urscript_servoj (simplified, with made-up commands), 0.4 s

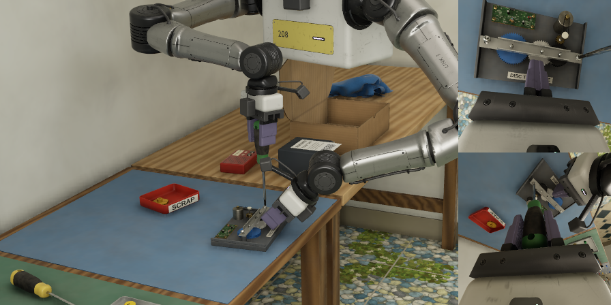R joints 84 -2 -100 103 -100 83 115, 356 130 200, 4 0 -100, 15 99 0, 32. L joints 22 58 -62 114 -121 30 -16, 398 195 34, 34 -63 -70, -88 -47 0, 0. Torso joints 385. Base. Camera 1454 1328 707, -61 -73 -31, -76 65 -5
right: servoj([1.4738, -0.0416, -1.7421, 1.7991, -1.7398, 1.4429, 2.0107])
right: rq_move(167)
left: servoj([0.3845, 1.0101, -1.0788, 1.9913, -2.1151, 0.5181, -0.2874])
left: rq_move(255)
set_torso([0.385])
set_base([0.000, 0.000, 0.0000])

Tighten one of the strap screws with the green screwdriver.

right: servoj([1.5065, -0.0344, -1.7708, 1.8133, -1.7157, 1.3747, 1.1025])
right: rq_move(255)
left: servoj([0.3801, 1.0034, -1.0834, 1.9832, -2.1212, 0.5200, -0.2873])
left: rq_move(254)
